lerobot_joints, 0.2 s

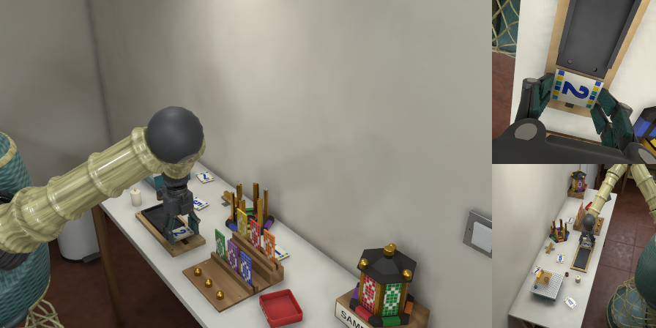R joints 132 35 38 128 106 53 -19, 567 -146 842, 0 0 -100, 100 2 0, 74. Torso joints 536. Base. Camera 16 -1364 1789, 49 74 -47, 83 -56 -2
{"j1.pos": 132.3, "j2.pos": 35.1, "j3.pos": 38.2, "j4.pos": 128.3, "j5.pos": 106.1, "j6.pos": 52.6, "j7.pos": -19.5, "grip.pos": 66, "t1.pos": 536.4, "forward.pos": 0.0, "left.pos": 0.0, "turn_left.pos": 0.0}

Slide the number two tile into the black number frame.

{"j1.pos": 131.5, "j2.pos": 34.3, "j3.pos": 38.1, "j4.pos": 128.4, "j5.pos": 105.1, "j6.pos": 51.7, "j7.pos": -18.3, "grip.pos": 59, "t1.pos": 536.5, "forward.pos": 0.0, "left.pos": 0.0, "turn_left.pos": 0.0}
